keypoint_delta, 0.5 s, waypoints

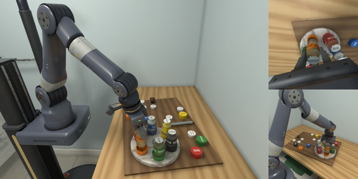R 2 421 478, 20 98 6, -30 1 95, 43. Base. Camera 556, -3 43 90, 100 6 0

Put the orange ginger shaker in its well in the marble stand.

R499513501500500504503500494 B500500500
